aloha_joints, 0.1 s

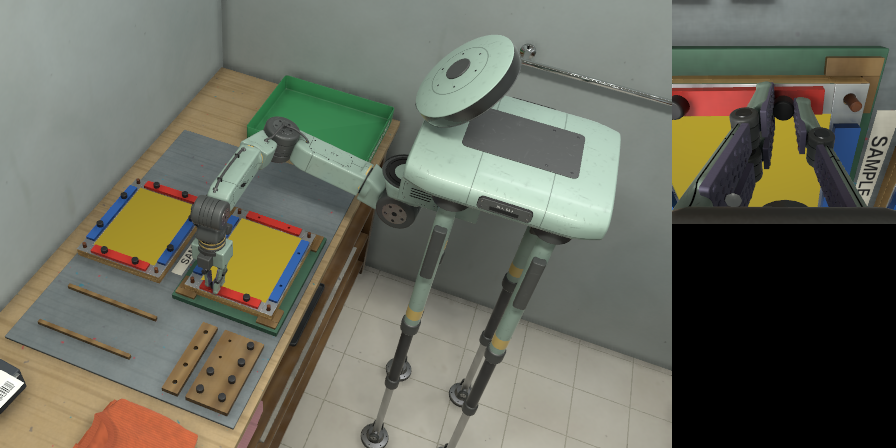R joints 4 103 -82 95 104 -97 4, 590 370 85, 1 0 -100, 100 -1 1, 15. Torso joints 572. Base. Camera 57 1330 1457, 17 -67 -72, -94 -34 10
[0.066, 1.802, -1.423, 1.665, 1.811, -1.690, 0.071, 0.13, 0.572, 0.000, 0.000, 0.000]

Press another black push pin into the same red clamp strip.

[0.065, 1.792, -1.434, 1.668, 1.804, -1.684, 0.072, 0.00, 0.571, 0.000, 0.000, 0.000]
